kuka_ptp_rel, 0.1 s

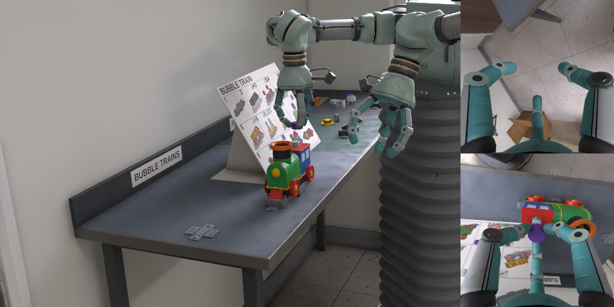R joints 92 19 -84 98 -127 119 -162, 482 -43 177, 0 0 -100, 94 35 0, 24, tips 0 -20 146, 17 10 146, -18 10 146. L joints 126 60 -125 134 -132 86 -84, 457 299 200, 45 8 -89, -62 -69 -37, 73, tips 0 45 147, 39 -22 146, -39 -22 147. Torso joints 342. Base. Camera 1082 1353 566, -27 -92 -29, -95 31 -7

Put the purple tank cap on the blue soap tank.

R: PTP_REL {A1 -0.62, A2 0.16, A3 -0.26, A4 0.01, A5 -0.32, A6 -0.58, A7 0.10}
R: GRIP(9.3)
L: GRIP(74.0)
